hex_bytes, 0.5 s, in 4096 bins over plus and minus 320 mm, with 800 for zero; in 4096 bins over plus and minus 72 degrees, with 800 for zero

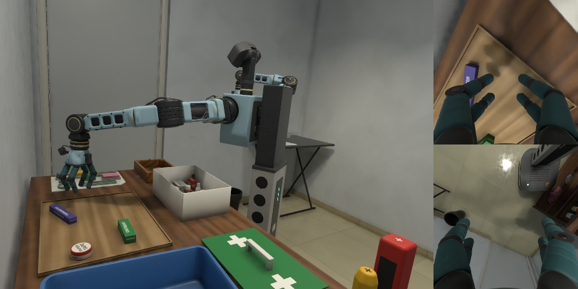R 146 111 1779, 0 100 0, -48 0 -88, 112, tips 19 -66 131, 19 66 131, -19 66 131, -19 -66 131. L -457 365 911, -3 100 -4, 36 4 93, 39, tips 19 28 131, 19 -27 131, -19 -27 131, -19 27 131. Base. Camera 439, 2 19 98, 100 -8 0

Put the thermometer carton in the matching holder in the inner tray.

8018027FF80080080000080080080080080080080080080080080080073065387081180B929A6C800800800800800800800800800800800800800800800
